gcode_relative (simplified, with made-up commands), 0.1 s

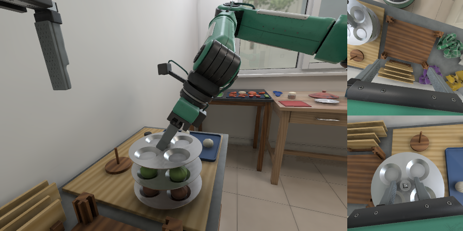R 576 -36 985, 56 5 -83, 8 -100 0, 42. L 639 205 1152, 0 0 -100, 0 100 0, 110. Base. Camera 449 302 1164, 27 -91 -31, -96 -27 -5

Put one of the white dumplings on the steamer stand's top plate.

T1 G91 G1 X-0.1 Y-0.5 Z2.7
